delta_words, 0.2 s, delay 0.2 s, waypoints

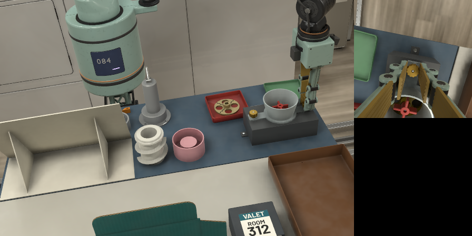R 325 935 1194, 0 100 0, 18 0 -98, 25. Camera 1037, -6 63 78, 99 10 0

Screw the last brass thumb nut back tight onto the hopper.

R away 1 cw 39 close 8
